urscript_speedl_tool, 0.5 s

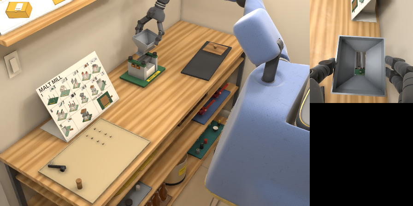R -34 1042 1914, -37 90 -24, -77 -15 63, 110, tips 0 -69 177, 15 63 178, -15 63 178. Base. Camera 1297, 0 63 78, 100 -1 0

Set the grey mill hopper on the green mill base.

speedl(in_tool([0.029, 0.024, 0.050, 0.31, 0.03, -0.04]), a=5)
rq_move(95)
set_thumb([0.000, 0.000, 0.000])
set_index([0.000, 0.000, 0.000])
set_middle([0.000, 0.000, 0.000])
set_base([0.000, 0.000, -0.002])
